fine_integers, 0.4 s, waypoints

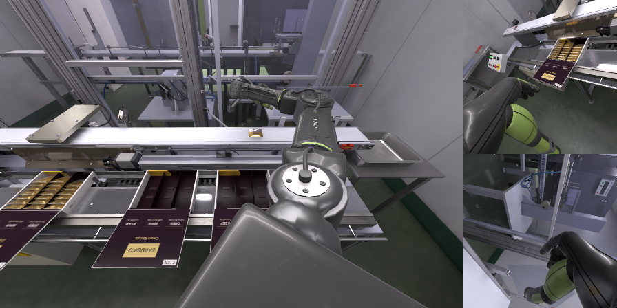R 315 -765 258, -70 -48 -53, 56 -83 1, 45, tips 15 6 124, 15 88 126, 6 43 74, -10 40 66, -22 39 60. L 450 252 360, 0 0 -100, -100 0 0, 96, tips 15 12 123, 21 -106 124, 4 -106 125, -13 -107 122, -28 -104 102. Base. Head -56 45. Camera 67 -69 621, 40 -58 -71, -83 -56 0
31526,-76525,25840,24064,7220,-13343,4491,1516,564,12435,1472,8786,12556,648,4325,7408,-1030,3977,6553,-2155,3881,5956,45012,25195,35990,22199,-22215,-20,9600,1508,1201,12308,2107,-10566,12423,401,-10619,12530,-1251,-10691,12154,-2810,-10438,10221,0,0,0,-9761,7854

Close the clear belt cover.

31825,-77976,26310,23967,7707,-13973,4493,1522,503,12427,1474,8804,12555,644,4339,7361,-1040,3981,6561,-2104,3876,5919,44978,25254,35986,22206,-22219,-2,9600,1508,1201,12308,2107,-10565,12424,401,-10618,12530,-1251,-10691,12154,-2810,-10437,10222,-2,-1,0,-9731,7853
